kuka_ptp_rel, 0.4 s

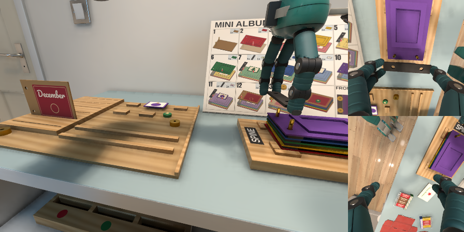R joints 106 74 -67 116 106 -95 27, 422 -194 1030, 0 0 -100, 75 66 0, 114, tips 0 -66 145, 12 65 147, -12 65 147. L joints 101 37 -63 87 88 -98 87, 503 22 960, 0 -1 -100, -96 -27 0, 95, tips 0 59 146, 12 -53 147, -12 -52 147. Torso joints 442. Base. Head 30 21. Camera 185 46 1021, 81 47 -36, 50 -87 0

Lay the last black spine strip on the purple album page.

R: GRIP(114.4)
L: PTP_REL {A1 0.08, A2 -0.60, A3 -0.15, A4 -0.76, A5 -0.23, A6 0.13, A7 0.07}
L: GRIP(79.9)
